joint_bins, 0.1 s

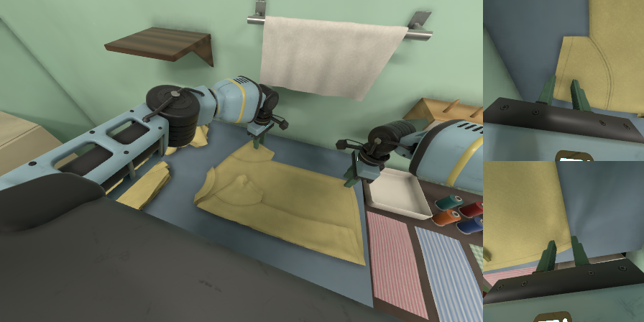R joints 118 30 -115 75 -81 68 -48, 594 -224 28, 0 0 -100, 100 1 0, 30. L joints 111 5 -110 38 104 -74 -81, 660 123 24, 0 0 -100, -92 39 0, 30. Torso joints 416. Base. Head 20 52. Camera 180 26 516, 58 21 -78, 35 -94 0

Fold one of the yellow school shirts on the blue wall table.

128 128 128 128 128 128 128 69 128 128 128 129 128 128 128 69 128 128 128 128 128 128
